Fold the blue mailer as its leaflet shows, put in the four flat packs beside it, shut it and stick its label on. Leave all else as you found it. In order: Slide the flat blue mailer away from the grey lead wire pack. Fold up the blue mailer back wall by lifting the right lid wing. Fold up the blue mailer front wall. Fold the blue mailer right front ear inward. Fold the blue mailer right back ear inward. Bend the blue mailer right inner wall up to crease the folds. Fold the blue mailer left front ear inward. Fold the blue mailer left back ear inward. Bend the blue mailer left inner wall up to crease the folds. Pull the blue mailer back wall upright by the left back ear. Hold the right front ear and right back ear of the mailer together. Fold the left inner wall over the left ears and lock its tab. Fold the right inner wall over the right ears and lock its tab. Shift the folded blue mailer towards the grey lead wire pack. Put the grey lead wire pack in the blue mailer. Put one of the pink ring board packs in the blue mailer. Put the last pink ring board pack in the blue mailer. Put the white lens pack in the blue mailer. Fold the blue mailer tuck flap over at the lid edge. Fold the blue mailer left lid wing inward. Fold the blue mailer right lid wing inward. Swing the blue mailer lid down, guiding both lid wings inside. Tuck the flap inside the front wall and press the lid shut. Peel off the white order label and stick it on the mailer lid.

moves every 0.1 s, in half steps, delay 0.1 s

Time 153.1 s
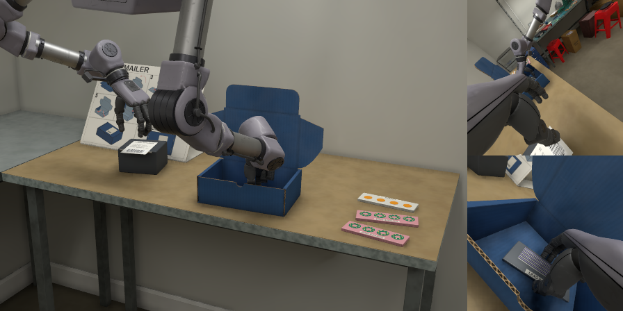C518 R516648614500600500511500599046t516516625i523576625m505576625r488543556l472540551e476569528 L432613645501600499418501557066t515493625i524413625m505413626r489460566l473462559e342540640

hold
Rt500499500i500501500m500501500
Ri500501500m500501500
Rt500497500i500503500m500503500
Rt500493500i501506500m500507500r500499503l500499502
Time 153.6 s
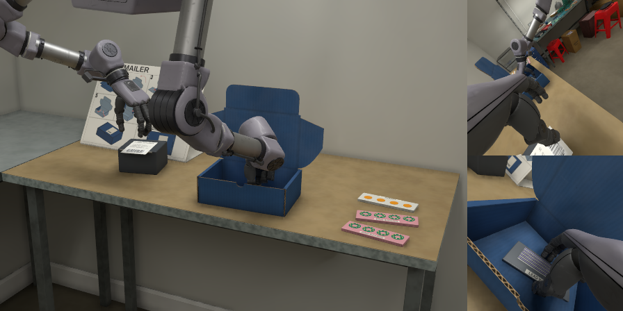C518 R516648615500600500511500599049t515514625i523578625m505578625r488543556l472540551e477569528 L432613645501600499418501557066t515493625i524413625m505413626r489460566l473462559e342540640

Rt500492500i501507500r500499505l500499504
Rt500492499m500505500r500499505l500499504
Rt500496499m500503500r500499505l500499505
Rt500501500m500503500r500499505l500499504
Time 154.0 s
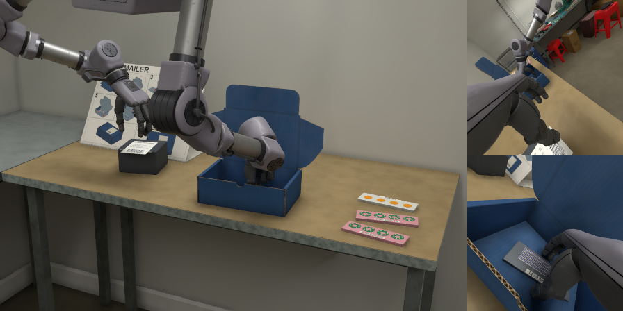C518 R516648614500600500511500599063t515507625i524585625m505584625r488542560l473539555e476569528 L432613645501600499418501557066t515493625i524413625m505413626r489460566l473462559e342540640

Rr500499504l500499504
Rt500503500r500499503
hold
hold
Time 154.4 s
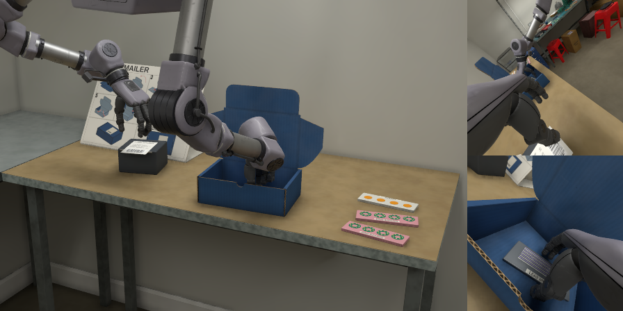C518 R516648614500600500511500599063t515508624i524585625m505586625r489540566l473538559e476569528 L432613645501600499418501557066t515493625i524413625m505413626r489460566l473462559e342540640

R500472500t500498500i500502500m500503500
R500442500
R504414497m500501500
R512404495
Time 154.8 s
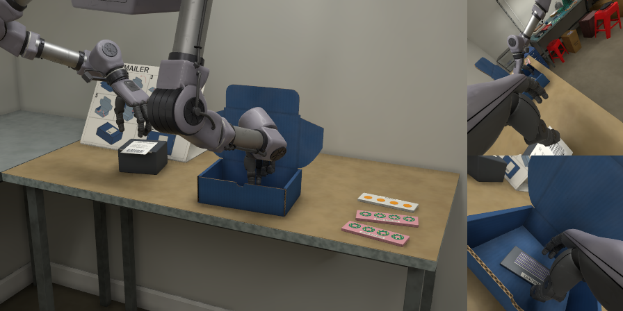C518 R516640614500600500511500599066t515507624i524587625m505589625r489540566l473538560e476568526 L431613645501600499418501557066t515493625i524413625m505413626r489460566l473462559e342540640

R542416484
R573440473m500499500
R598470463
R606492461
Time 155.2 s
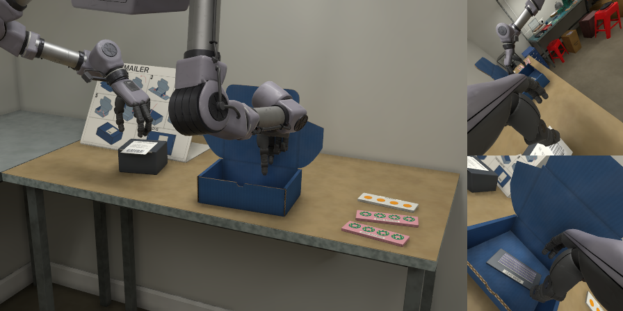C518 R527625610500600500511500599066t515506624i524587625m505588625r489540566l473538560e488566517 L432613645501600499418501557066t515493625i524413625m505413626r489460566l473462559e342540640

R607502459500502500500
R608504457498506499500
R610504458498506499500
R609504460501506498500
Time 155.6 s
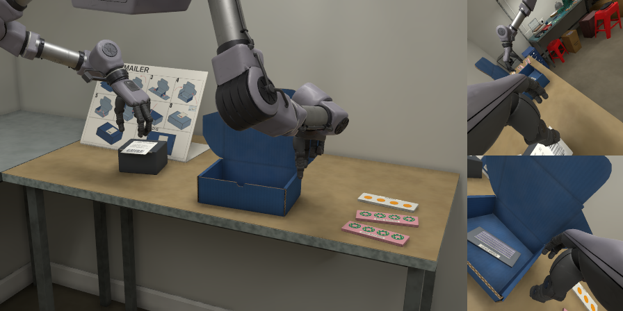C518 R549625602500600500513500599066t515506624i524587625m505587625r489540566l473538560e510559510 L432613645501600499418501557066t515493625i524413625m505413626r489460566l473462559e342540640

R606506461501506498500
R607508459498506499500
R605512463498506499500
R605520467501508498500
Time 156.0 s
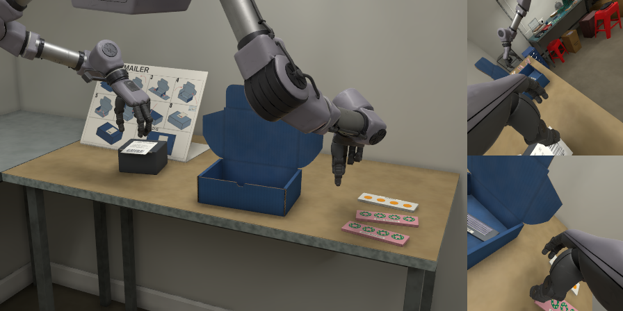C518 R571626593499600500517500599066t515506624i524587625m505587625r489540566l473538560e523554509 L431613645501600499418501557066t515493625i524413625m505413626r489460566l473462559e342540640

R603526471501508498500
R600530473498506499500
R585526479498506499500
R562520485499506497500
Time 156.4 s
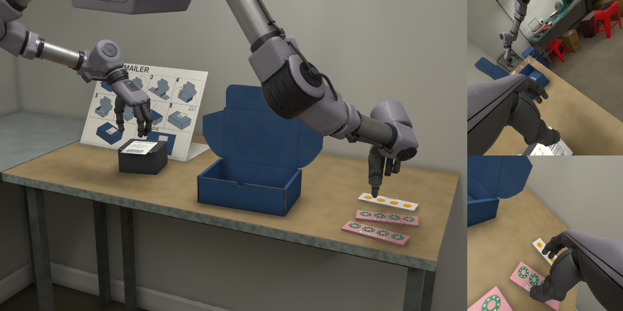C518 R593631587499600500522500598066t515506624i524587625m505587625r489540566l473538560e531555517 L432613645501600499418501557066t515493625i524413625m505413626r489460566l473462559e342540640

R530512491
R508506497
R499502502500500500500
hold
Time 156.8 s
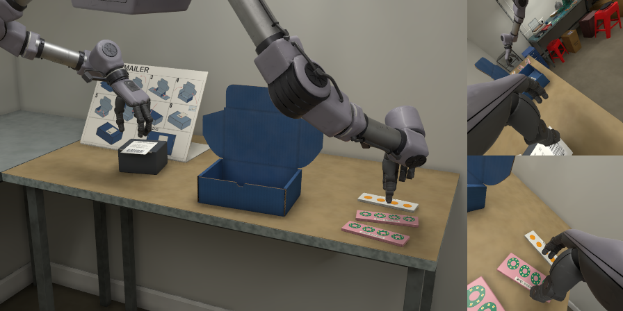C518 R599633586500600500524500597066t515506624i524587625m505587625r489540566l473538560e534556522 L431613645501600499418501557066t515493625i524413625m505413626r489460566l473462559e342540640

hold
R500514500
R499530502
R496544503
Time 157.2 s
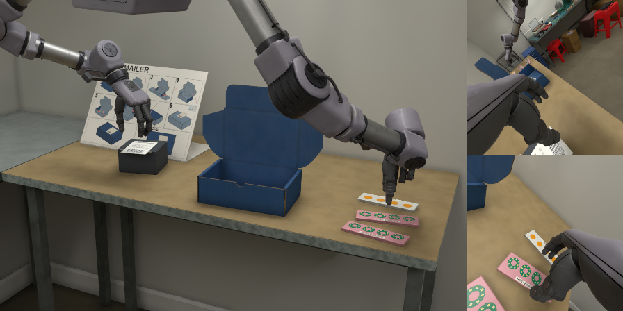C518 R599635586500600500524500597066t515506624i524587625m505587625r489540566l473538560e534556522 L432613645501600499418501557066t515493625i524413625m505413626r489460566l473462559e342540640

R497550501
R500550500
R500548500
R499536502
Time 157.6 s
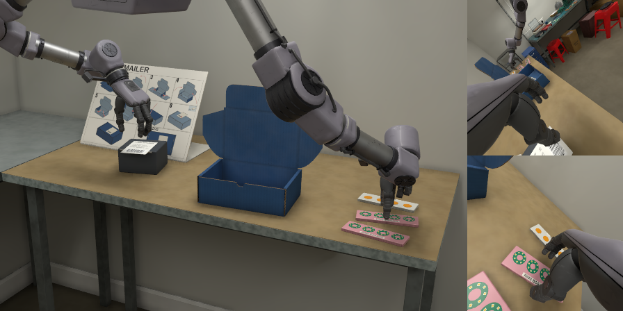C518 R598645586500600500524500597066t515506624i524587625m505587625r489540566l473538560e533560529 L432613645501600499418501557066t515493625i524413625m505413626r489460566l473462559e342540640

R499524502
hold
hold
Rt500503500i500498500m500498500
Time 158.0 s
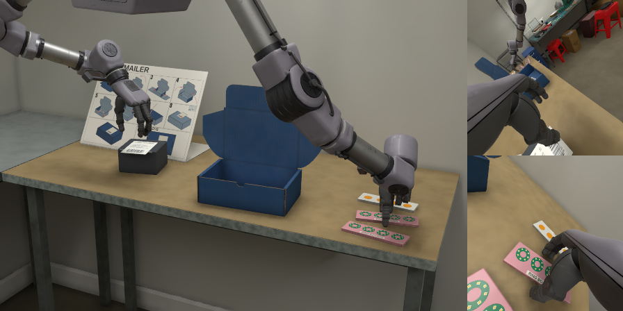C518 R598649586500600500524500597066t515506624i524587625m505587625r489540566l473538560e533562534 L431613645501600499418501557066t515493625i524413625m505413626r489460566l473462559e342540640

Rt500506500i500495500m500495500
Rt500510500i499492500m500491500
Rt500512500i499489500m500489500
Rt500503500i500499500m500500501
Rt500508500i500496500m500499500r500500499l500500499
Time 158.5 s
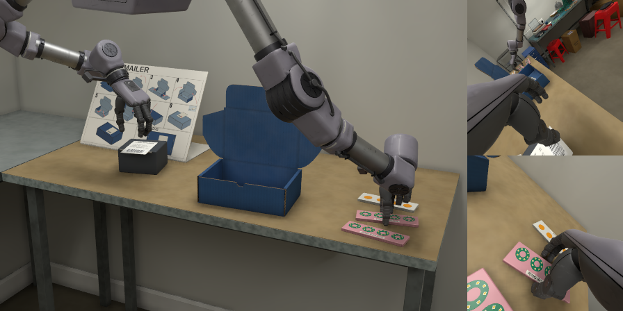C518 R598649586500600500524500597051t515513624i524580626m505578625r489540566l473538560e533562534 L432613645501600499418501557066t515493625i524413625m505413626r489460566l473462559e342540640

Rt500514498i500494499m500496499r500500497l500500497
Rt501515498i499492499m500494498
Rt501515498i499492499m500493499r500500497
Rm500492498r500500497l500500498
Rt501514498i499493499m500492499l500500498
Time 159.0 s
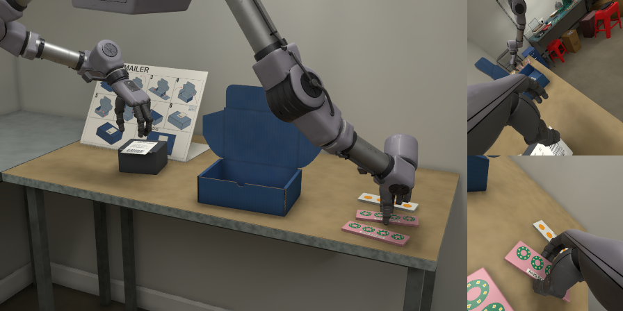C518 R598649586500600500524500597046t515517624i523578625m505578625r489540563l473538557e533562534 L432613645501600499418501557066t515493625i524413625m505413626r489460566l473462559e342540640

Rr500500497l500500498
Rr500501497l500500498
R498500499
R498486499r500501497l500501498
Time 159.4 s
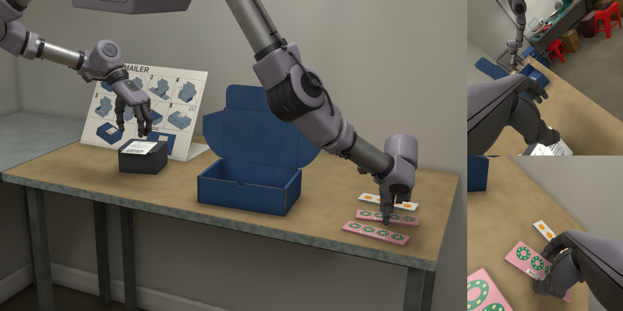C518 R598649586500600500524500597046t515517624i523577625m505577625r488541559l473538554e533562534 L432613645501600499418501557066t515493625i524413625m505413626r489460566l473462559e342540640

R497464501
R487432502500498500500
R471412508500496500500r500501499l500501498
R440422516500492500500
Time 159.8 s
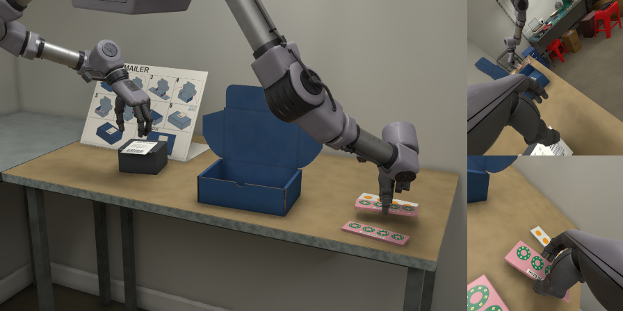C518 R596639587500600500523500597046t515517624i523577625m505577625r488541557l473538553e533560527 L432613645501600499418501557066t515493625i524413625m505413626r489460566l473462559e342540640

R414444527500492500500
R399462533501492503500
R397468534501494503500
R395476533502492501500
